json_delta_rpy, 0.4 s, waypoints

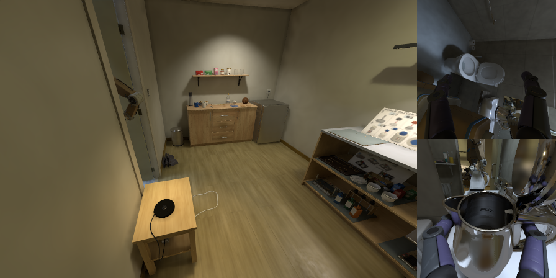R 52 -654 190, -3 -99 -14, -100 3 0, 106, tips 0 -60 147, 0 62 147. L 207 213 139, 69 -62 -37, 28 -25 93, 126, tips 0 75 146, 0 -74 147. Base. Camera 1239 1002 615, -89 7 -44, 8 100 0

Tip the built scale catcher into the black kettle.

{"right": {"position": {"x": 1.9, "y": 2.5, "z": 2.0}, "rotation": {"roll": 0.1, "pitch": 0.2, "yaw": 0.0}, "grip": 0.73, "thumb": {"thumb_x": 0.0, "thumb_y": 33.4, "thumb_z": -0.3}, "index": {"index_x": 0.0, "index_y": -42.7, "index_z": 1.2}}, "left": {"position": {"x": 1.8, "y": 2.2, "z": -0.7}, "thumb": {"thumb_x": 0.0, "thumb_y": -0.1, "thumb_z": 0.1}}, "base": {"forward": 10.8, "left": -71.4, "turn_left": -2.4}}
